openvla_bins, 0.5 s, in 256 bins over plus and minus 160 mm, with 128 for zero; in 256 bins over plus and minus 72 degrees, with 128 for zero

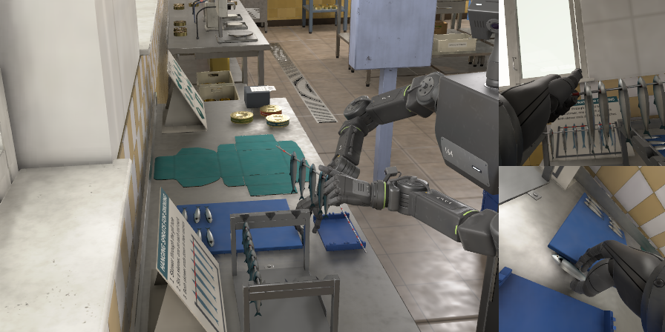R 168 183 1800, 3 92 39, -100 0 7, 24, tips 13 21 104, 20 57 105, 6 58 105, -9 33 56, -18 33 51. L 160 63 1418, -74 29 60, 66 46 59, 0, tips 45 -84 65, 19 -39 47, 4 -37 45, -10 -35 39, -24 -37 42. Base. Camera 890, -2 -92 -39

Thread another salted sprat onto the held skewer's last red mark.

135 128 128 128 128 128 75 128 128 128 128 128 128 128 128 128 128 128 128 128 128 128 128 128 128 128 128 128 0 128 128 128 128 128 128 128 128 128 128 128 128 128 128 128 128 128 128
